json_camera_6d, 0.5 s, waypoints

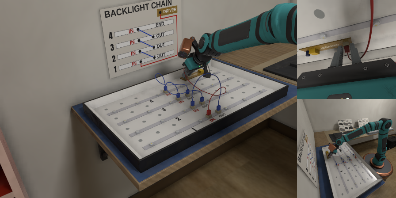R 179 -117 1235, -31 43 85, -83 32 -46, 21. Camera 554, -7 -87 -48
{"arm": {"position": [0.179, -0.117, 1.235], "rotation": [0.467, 0.845, -0.260, -0.828, 0.315, -0.463], "gripper": 0.021}}

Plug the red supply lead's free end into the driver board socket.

{"arm": {"position": [0.202, -0.168, 1.157], "rotation": [0.467, 0.844, -0.263, -0.828, 0.314, -0.464], "gripper": 0.021}}
